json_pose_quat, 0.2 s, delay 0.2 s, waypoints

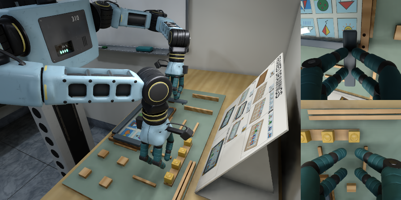R 529 -164 84, -1 0 -100, 0 -100 0, 11, tips 19 -14 131, 19 14 131, -19 14 131, -19 -14 131. L 439 154 96, -1 -30 -95, 1 95 -30, 4, tips 19 9 131, 19 -12 132, -19 -12 132, -19 9 131. Base. Camera 720 -497 492, -44 74 -50, 88 47 -9
{"right": {"position": [0.529, -0.164, 0.084], "rotation": [0.001, -1.000, 0.002, 0.005], "gripper": 0.011, "thumb": [0.019, -0.014, 0.131], "index": [0.019, 0.014, 0.131], "middle": [-0.019, 0.014, 0.131], "ring": [-0.019, -0.014, 0.131]}, "left": {"position": [0.439, 0.154, 0.096], "rotation": [0.004, -0.008, -0.988, 0.152], "gripper": 0.004, "thumb": [0.019, 0.009, 0.131], "index": [0.019, -0.012, 0.132], "middle": [-0.019, -0.012, 0.132], "ring": [-0.019, 0.009, 0.131]}, "base": [0.000, 0.000, 0.000]}

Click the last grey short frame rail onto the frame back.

{"right": {"position": [0.542, -0.172, 0.080], "rotation": [0.000, -1.000, 0.005, 0.002]}, "left": {"position": [0.377, 0.156, 0.086], "rotation": [0.004, -0.003, -1.000, 0.029], "gripper": 0.001, "thumb": [0.019, -0.004, 0.126], "index": [0.019, 0.008, 0.123], "middle": [-0.019, 0.008, 0.123], "ring": [-0.019, -0.008, 0.123]}}
